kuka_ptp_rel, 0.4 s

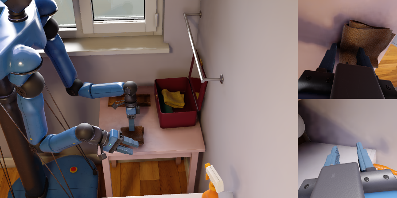R joints 27 -11 143 24 -75 -111, 477 -315 251, 87 1 -49, 49 0 87, 42. L joints -17 9 98 16 -102 22, 471 33 33, 0 -28 -96, 1 -96 28, 48. Torso joints 607. Base. Camera 495 -1392 1468, 4 75 -66, 100 -5 0

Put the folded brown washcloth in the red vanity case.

R: PTP_REL {A1 -0.07, A2 0.00, A3 0.01, A4 -0.07, A5 0.01, A6 0.04}
L: PTP_REL {A1 -0.44, A2 -0.07, A3 -1.55, A4 -0.11, A5 1.67, A6 -0.02}
